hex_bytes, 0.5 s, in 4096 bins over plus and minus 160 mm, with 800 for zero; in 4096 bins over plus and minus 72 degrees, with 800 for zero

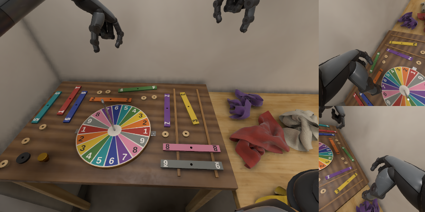R 196 120 432, 4 100 -3, -42 5 90, 44, tips 17 3 123, 27 82 117, 6 44 75, -13 40 67. L -171 199 462, -8 96 -26, -46 -27 -85, 44, tips 17 -3 123, 27 -83 117, 6 -44 75, -13 -40 67. Base. Camera 524, 0 72 69, 100 0 0

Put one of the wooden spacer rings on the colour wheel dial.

BF99FAAF38717864E8BE880389979B7F277D7D38008067F180080080045A7F9B0989C9194E8BE880476779B7F28837D38007F97F07FD7F87E0800800801
